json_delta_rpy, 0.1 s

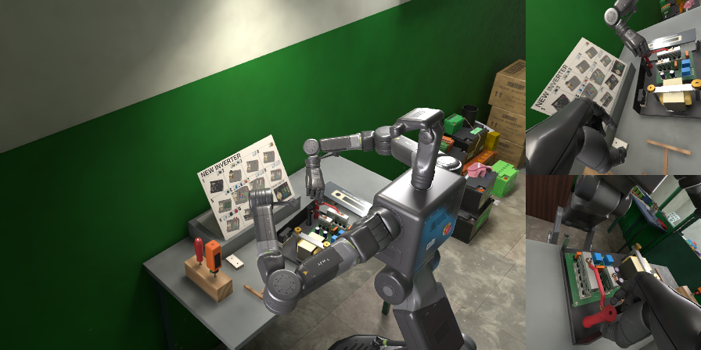R 463 -99 111, -1 1 -100, -79 62 1, 18, tips 15 24 124, 15 70 126, 7 43 74, -10 40 66, -21 39 59. L 367 303 273, 0 0 -100, -71 71 0, 19, tips 15 -23 124, 15 -71 125, 6 -43 74, -10 -40 66, -22 -39 59. Base. Camera -531 1197 1375, 58 -57 -57, -70 -71 -1

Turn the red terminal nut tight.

{"right": {"rotation": {"roll": 0.2, "pitch": -0.1, "yaw": 3.5}, "grip": 0.19}}
